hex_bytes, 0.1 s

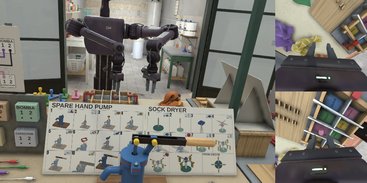R -107 517 1454, -1 100 0, -58 0 82, 36. L 119 470 1351, 0 100 0, -70 0 71, 38. Base. Camera 664, 3 34 94, 100 -8 0

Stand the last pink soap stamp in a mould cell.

8117FD8037FE7F8800AD48127FF8028017F8800A7879E8627FE
